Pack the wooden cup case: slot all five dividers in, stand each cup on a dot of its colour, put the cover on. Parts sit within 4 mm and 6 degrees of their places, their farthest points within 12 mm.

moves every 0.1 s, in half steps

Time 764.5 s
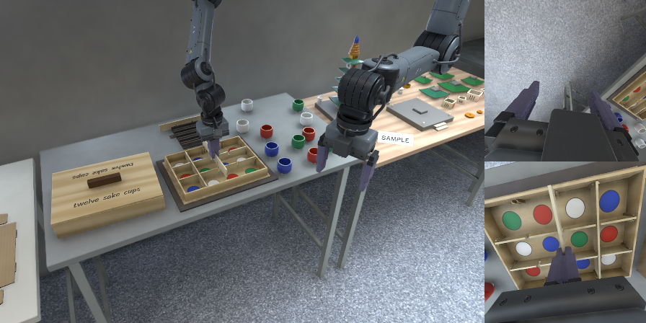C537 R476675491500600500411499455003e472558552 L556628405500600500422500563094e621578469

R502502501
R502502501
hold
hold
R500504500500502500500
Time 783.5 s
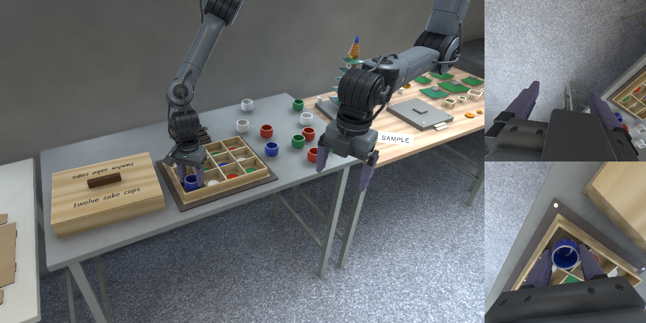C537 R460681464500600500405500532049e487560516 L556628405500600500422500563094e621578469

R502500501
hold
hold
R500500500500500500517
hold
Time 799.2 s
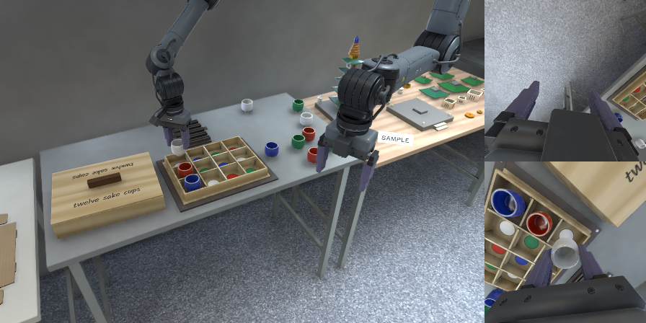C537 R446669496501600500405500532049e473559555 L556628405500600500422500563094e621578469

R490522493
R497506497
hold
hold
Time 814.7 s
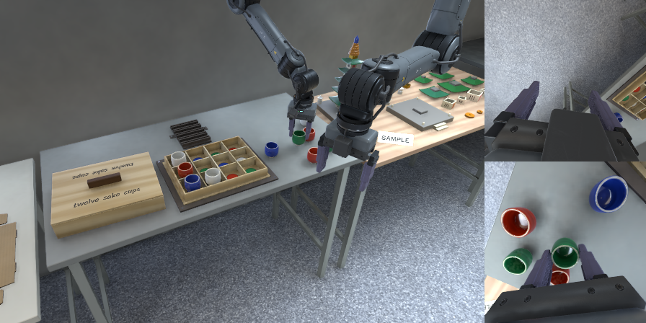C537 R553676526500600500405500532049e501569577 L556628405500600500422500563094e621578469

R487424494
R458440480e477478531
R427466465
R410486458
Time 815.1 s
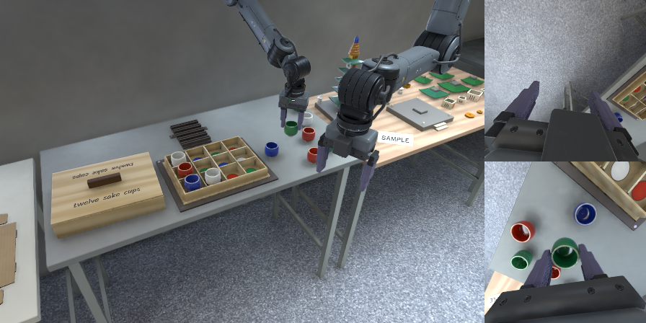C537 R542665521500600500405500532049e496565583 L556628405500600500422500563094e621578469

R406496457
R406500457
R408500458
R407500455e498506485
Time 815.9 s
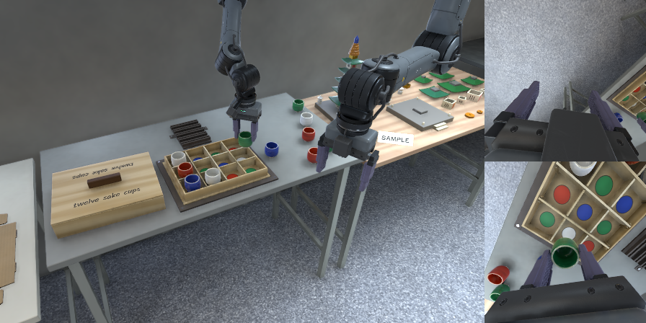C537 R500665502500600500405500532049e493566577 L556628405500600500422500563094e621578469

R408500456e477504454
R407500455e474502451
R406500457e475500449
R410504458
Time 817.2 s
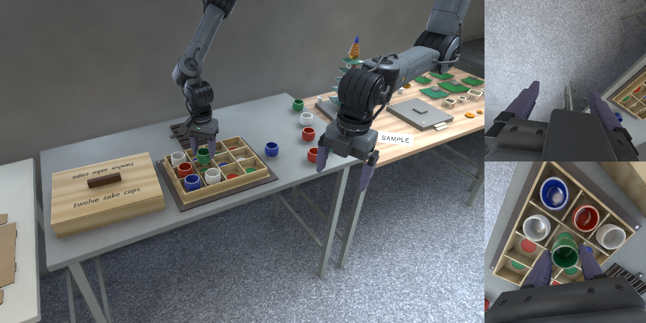C537 R468671487500600500405500532049e483566555 L556628405500600500422500563094e621578469

R502528501
R502554501
R502548499
R498526499
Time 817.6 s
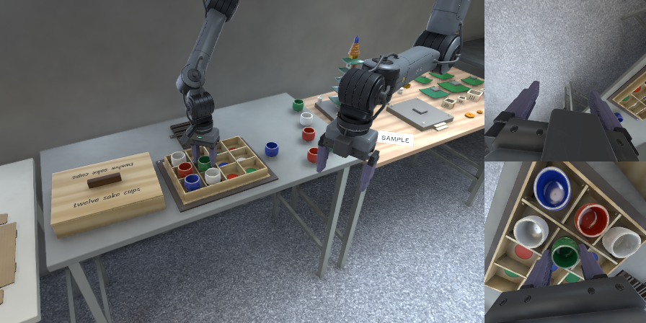C537 R468680487500600500405500532049e484567550 L556628405500600500422500563094e621578469

hold
R500502500
R500500500
hold
R500500500500500500517
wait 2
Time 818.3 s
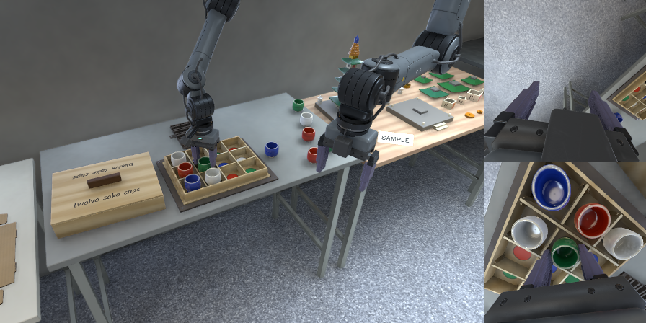C537 R469681487500600500405500532049e485567549 L556628405500600500422500563094e621578469

hold
hold
hold
R500498500
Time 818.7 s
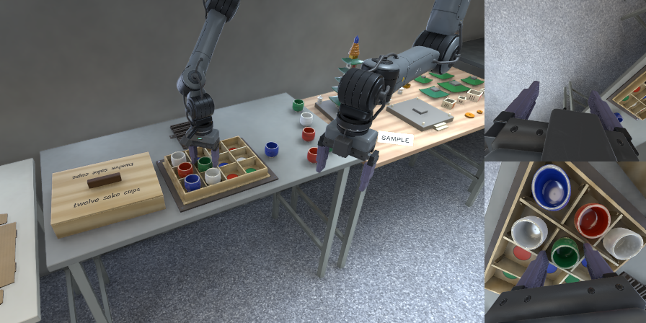C537 R469681487500600500405500532066e485567549 L556628405500600500422500563094e621578469

R500482500
R503464503
R525458513e504500545
R553464525e515504556
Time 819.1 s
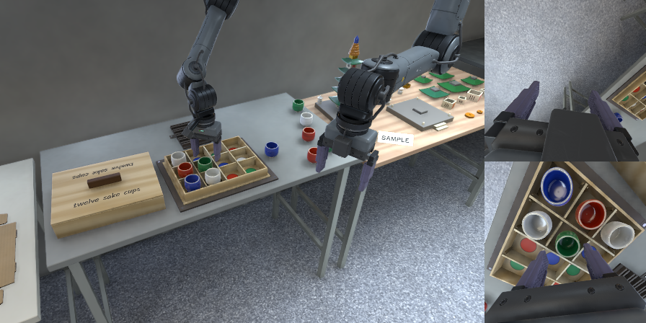C537 R472673489500600500405500532066e484567555 L556628405500600500422500563094e621578469

R576480534e521506558
R583492538
R589498539
R589500539
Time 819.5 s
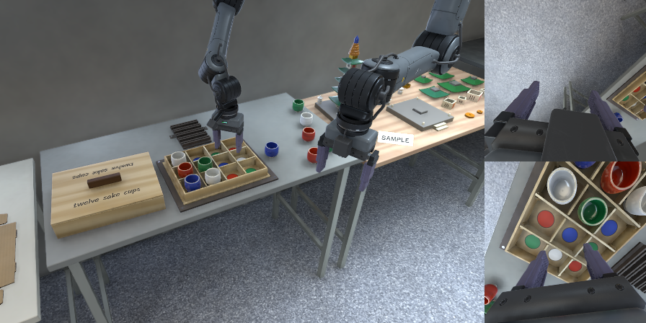C537 R491671497500600500405500532066e489567567 L556628405500600500422500563094e621578469

R589502539
R588502541e526498542
R588500541
R586500541
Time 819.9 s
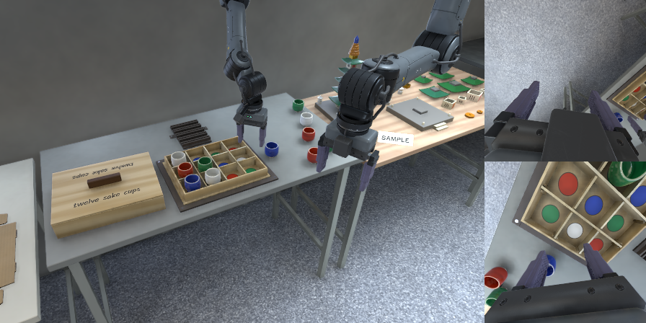C537 R510671506500600500405500532066e494567576 L556628405500600500422500563094e621578469

R583504538
R581510537
R563518528
R539522517
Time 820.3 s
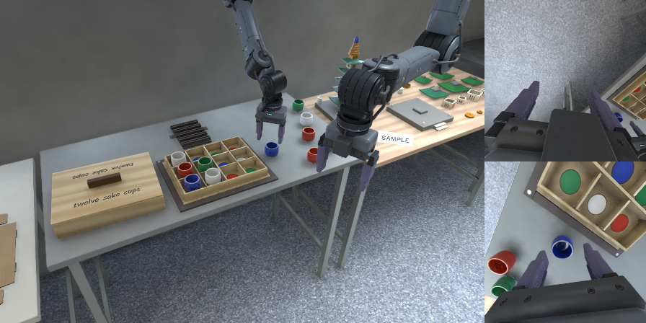C537 R526674513500600500405500532066e497566580 L556628405500600500422500563094e621578469

R517516507
hold
hold
hold
R500514500
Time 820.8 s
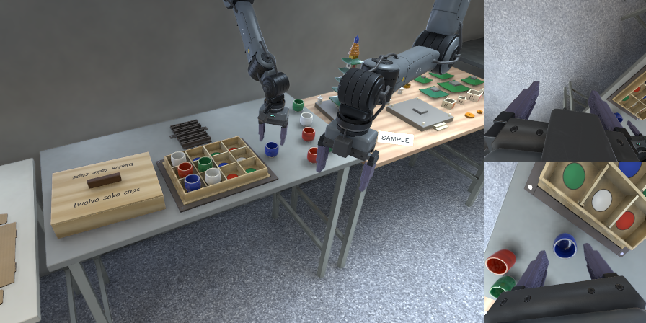C537 R527675514500600500405500532066e497567579 L556628405500600500422500563094e621578469

R500530500e513510489
R501534498
R502530501
R498518499
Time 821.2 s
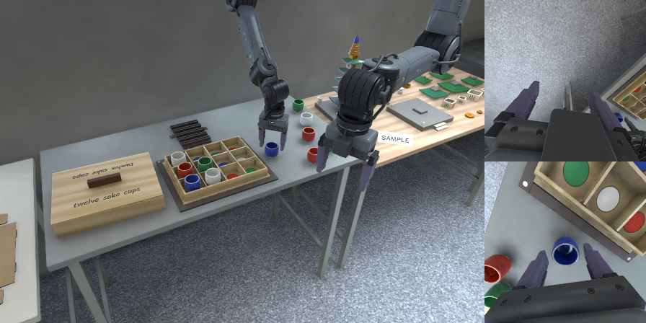C537 R527682513500600500405500532066e499569576 L556628405500600500422500563094e621578469

hold
R500500500
hold
R500500500500500500460
R500500500500500500460
R500500500500500500460
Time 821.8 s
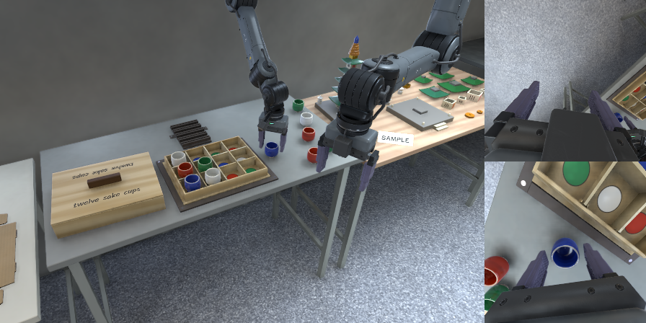C537 R527683513500600500405500532065e499569576 L556628405500600500422500563094e621578469

hold
R500500500500500500460
R500500500500500500490
R500496500500500500490
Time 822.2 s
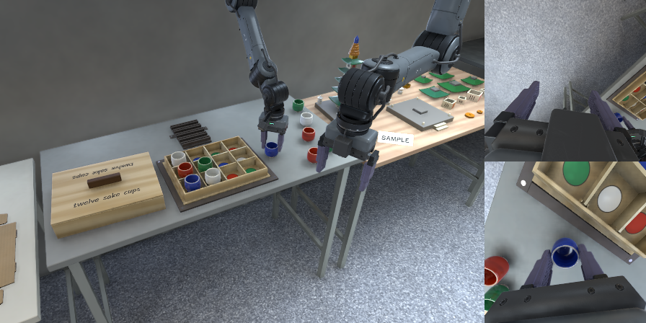C537 R527683513500600500405500532049e499569576 L556628405500600500422500563094e621578469

R500478500500500500490
R500456500
R496436501
R488426497
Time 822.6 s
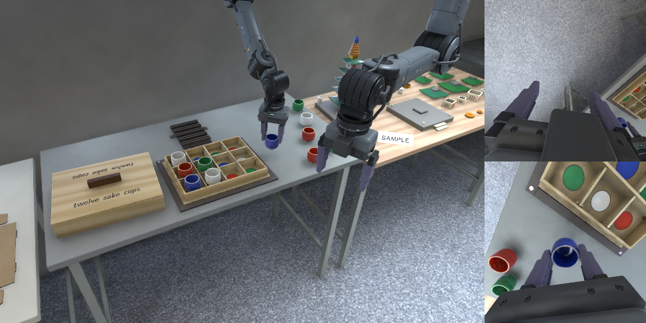C537 R526672513500600500405500532049e497567580 L556628405500600500422500563094e621578469

R457440492
R425464487
R407484484e491494504
R403496483
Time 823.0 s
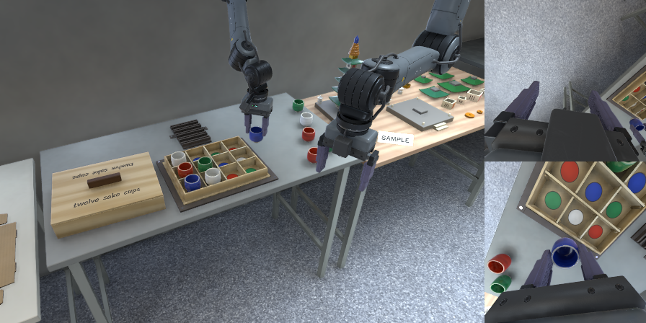C537 R510665511500600500405500532049e494564584 L556628405500600500422500563094e621578469

R405500484
R401500483
R402500485
R405500484
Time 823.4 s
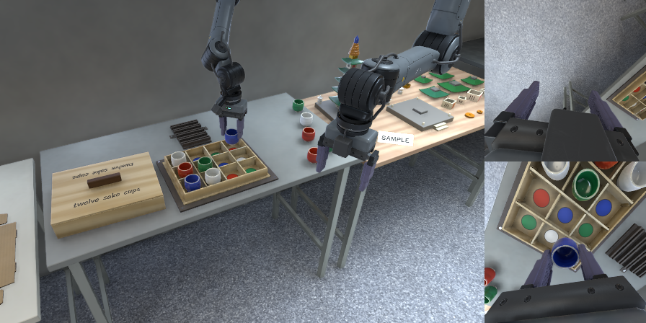C537 R489665508500600500405500532049e488563579 L556628405500600500422500563094e621578469

R403498483
R403500483e476498468
R404506486
R414512487
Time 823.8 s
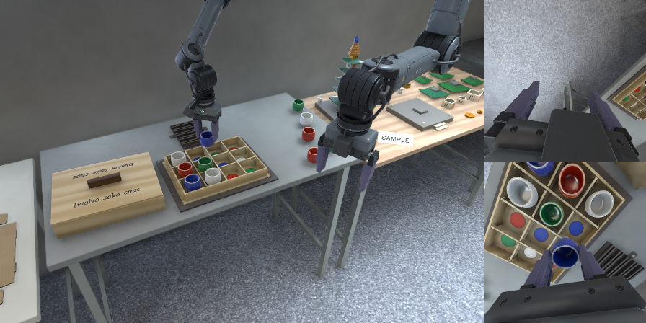C537 R468666504500600500405500532049e482562572 L556628405500600500422500563094e621578469

R437522489
R467532493
R488524499
hold
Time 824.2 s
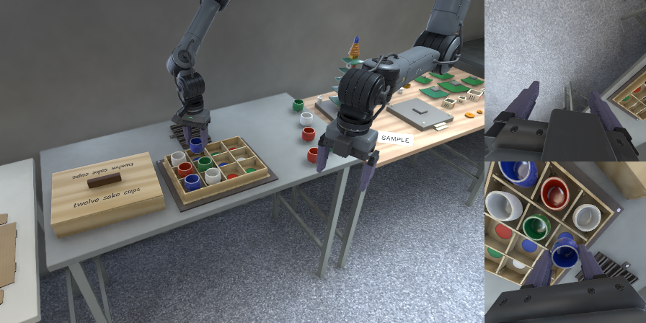C537 R461671503500600500405500532049e480562566 L556628405500600500422500563094e621578469

hold
hold
R500528500
R499554502501500498500
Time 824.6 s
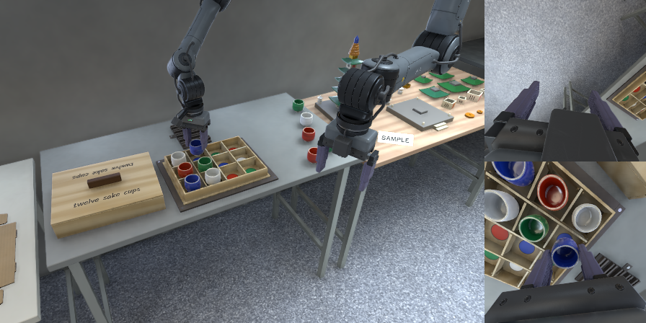C537 R460675503500600500405500532049e480563565 L556628405500600500422500563094e621578469

R502546501
R500526500
hold
R498502499
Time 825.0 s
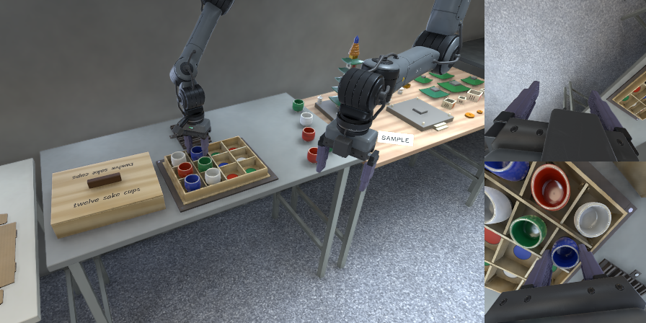C537 R461680503501600500405501532049e482564560 L556628405500600500422500563094e621578469

hold
R500500500
R500500500500500500517
hold
R500500500
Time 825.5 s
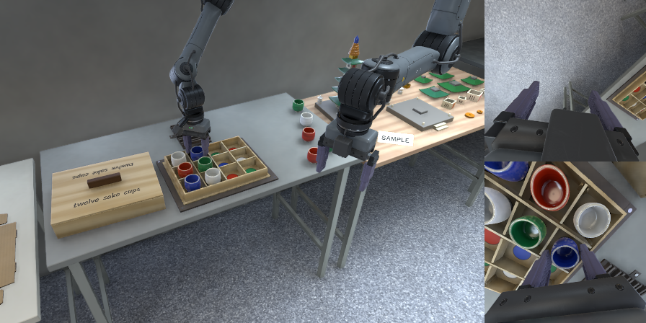C537 R460681503501600500405501532061e481564560 L556628405500600500422500563094e621578469

hold
R500496500
R500480500
R506464502
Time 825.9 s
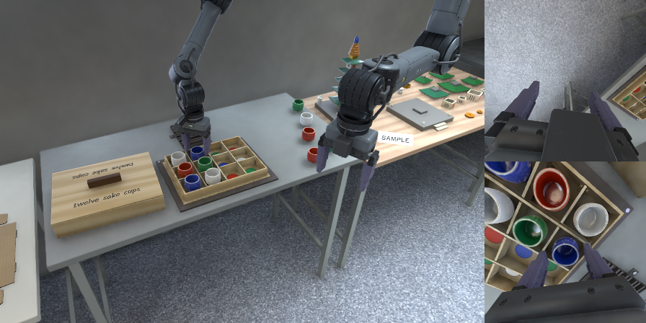C537 R461678503500600500405500532066e481564562 L556628405500600500422500563094e621578469

R533460501e508498538
R566466502
R589480502
R599494503
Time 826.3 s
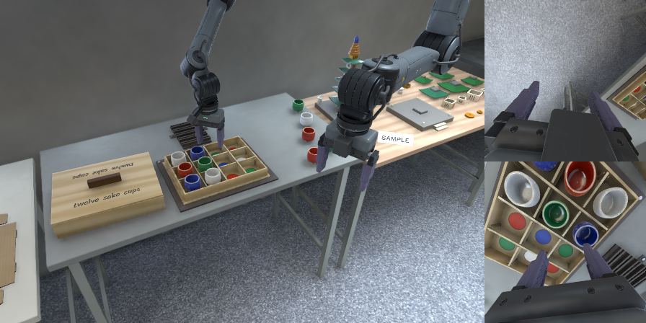C537 R475671504500600500405500532066e484564570 L556628405500600500422500563094e621578469

R606500500
R606502500
R603500502e538512519
R603500502e539512517
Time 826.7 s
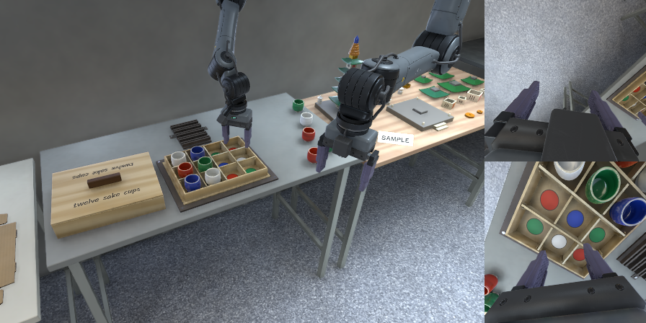C537 R498671504501600500405500532066e492566574 L556628405500600500422500563094e621578469

R605502502e534512512
R601502501e529510506
R601500501e529510502
R603500502
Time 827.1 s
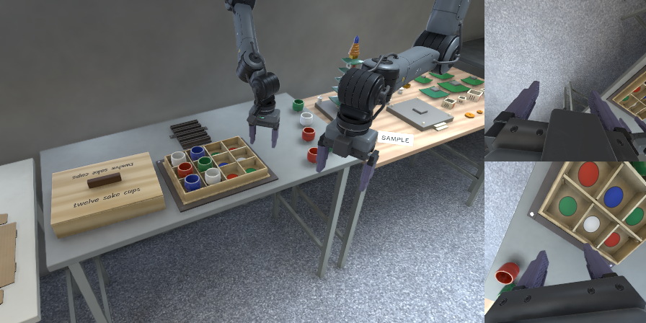C537 R521671504501600500405500532066e499569576 L556628405500600500422500563094e621578469

R603500502
R603500502
R601500501
R601500501
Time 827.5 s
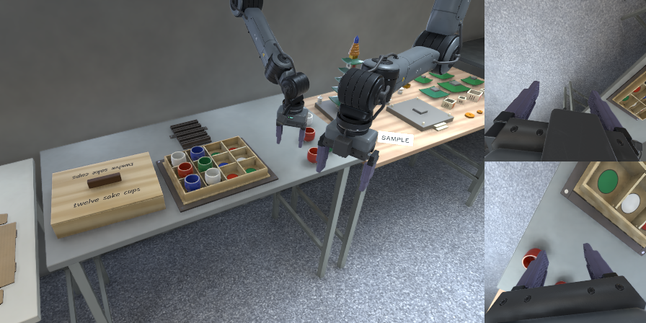C537 R544671504501600500405500532066e504572572 L556628405500600500422500563094e621578469

R601502501
R597506502
R576516503e535514470
R549524501e531510478
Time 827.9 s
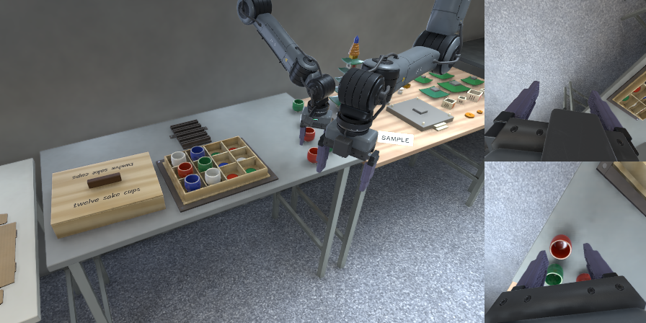C537 R563674504501600500405500532066e510575565 L556628405500600500422500563094e621578469

R523516500
hold
hold
hold
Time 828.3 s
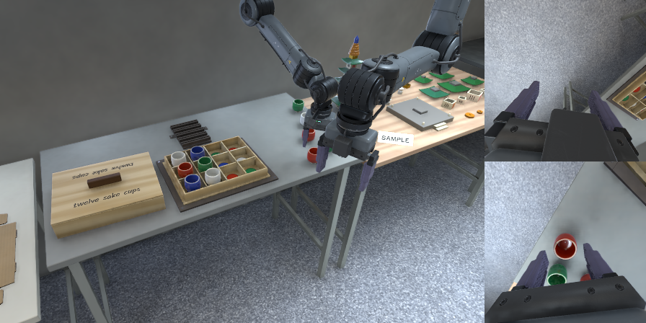C537 R564675504501600500405500532066e512576563 L556628405500600500422500563094e621578469

R499518502
R499532502
R500534500
R501530498
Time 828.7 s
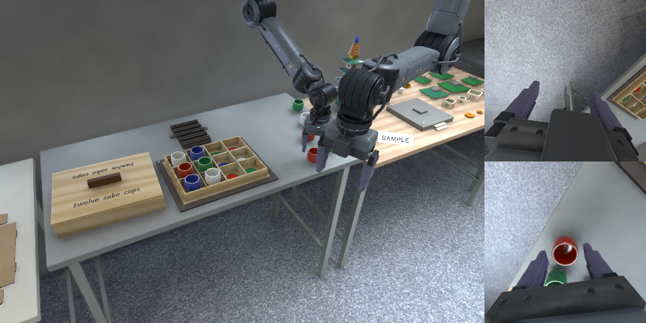C537 R564682504501600500405500532066e514576561 L556628405500600500422500563094e621578469

R500518500
hold
R499500502
hold
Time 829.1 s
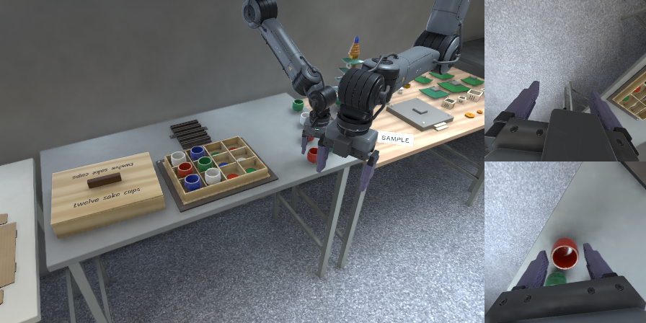C537 R564683504501600500405500532066e515576560 L556628405500600500422500563094e621578469

hold
hold
R500500500500502500460
R500500500499502502460
R500500500500500500460
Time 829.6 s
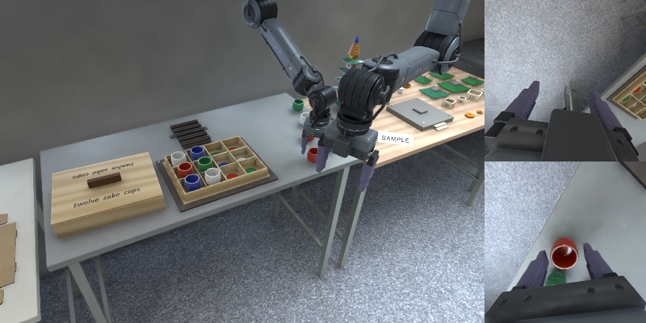C537 R564683505500600500405500532066e515576560 L556628405500600500422500563094e621578469

hold
R500500500500500500500
R502500501500500500460
R500500500500500500490
R500500500500500500490
